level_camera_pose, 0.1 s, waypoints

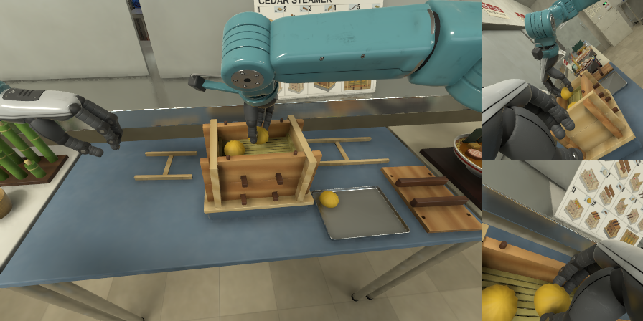R 39 281 379, 0 100 0, 42 0 91, 34, tips 15 23 125, 23 72 125, 7 72 125. L -250 243 285, 39 91 11, -88 40 -26, 23, tips 15 -28 125, 24 -66 125, 6 -66 125. Base. Head -5 45. Camera 500, 0 70 71, 100 0 0
R510570345500600500542500591034t500500500i500500500m500500500 L437561321539591511412540474023t500500500i500500500m500500500 B500500500 E500500

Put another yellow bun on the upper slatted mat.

R510574345500600501541499591019t501507499i500497499m500497499 Li500501500m500501500 E495503
